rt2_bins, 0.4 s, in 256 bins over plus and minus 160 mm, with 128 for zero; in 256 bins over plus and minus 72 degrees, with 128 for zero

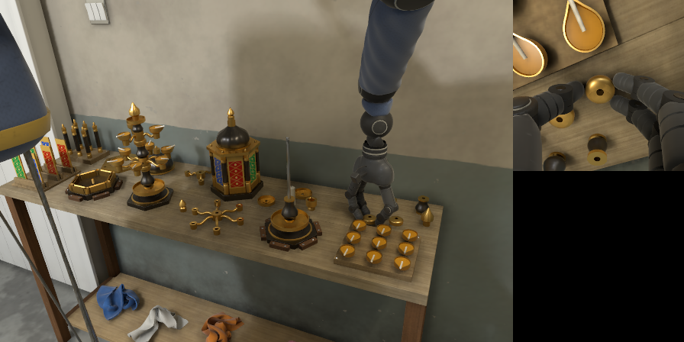R 833 -356 22, 0 -1 -100, 18 98 -1, 33, tips 0 -29 177, 15 27 178, -15 26 178. Camera -69 -799 643, 65 62 -44, 67 -74 -6

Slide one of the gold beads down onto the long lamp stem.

0 128 128 128 128 128 128 230 128 129 128 128 126 128 128 128 128
